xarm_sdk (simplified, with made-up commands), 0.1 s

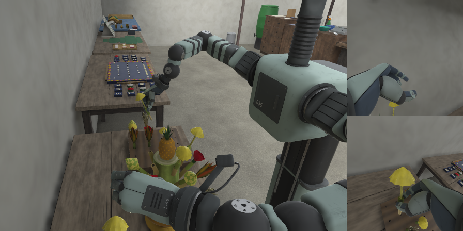R 472 -343 1021, 27 44 -86, 53 -81 -24, 2, tips 13 29 104, 13 48 105, 6 38 52, -9 36 47. L 610 292 1213, 27 -82 -50, -87 2 -50, 16, tips 13 -19 104, 13 -59 105, 6 -36 62, -9 -33 55. Base. Camera 626 618 1513, -25 -85 -47, -96 26 3
right.set_servo_cartesian([471.5, -343.0, 1020.9, -164.2, -27.0, 25.8])
right.set_gripper_position(18)
right.move_thumb(13.2, 28.8, 103.9)
right.move_index(13.3, 48.3, 105.2)
right.move_middle(5.7, 38.0, 52.5)
right.move_ring(-8.6, 35.8, 46.9)
left.set_servo_cartesian([610.0, 292.0, 1213.2, -135.2, -45.0, -126.3])
left.set_gripper_position(167)
left.move_thumb(12.8, -19.3, 104.2)
left.move_index(13.1, -59.1, 104.9)
left.move_middle(5.5, -36.4, 62.2)
left.move_ring(-8.7, -33.5, 55.5)
base.move(0.0, 0.0, 0.0)

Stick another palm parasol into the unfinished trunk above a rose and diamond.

right.set_servo_cartesian([492.2, -287.9, 1041.6, -159.9, -28.4, 36.3])
right.set_gripper_position(1)
right.move_thumb(13.9, 37.2, 101.3)
right.move_index(14.3, 41.1, 101.9)
right.move_middle(5.7, 38.0, 52.3)
right.move_ring(-8.6, 35.8, 46.8)
left.set_servo_cartesian([610.0, 292.2, 1213.2, -135.3, -45.0, -126.3])
left.set_gripper_position(169)
left.move_thumb(12.9, -19.1, 104.2)
left.move_index(13.0, -59.6, 104.9)
left.move_middle(5.5, -36.5, 62.4)
left.move_ring(-8.7, -33.5, 54.9)
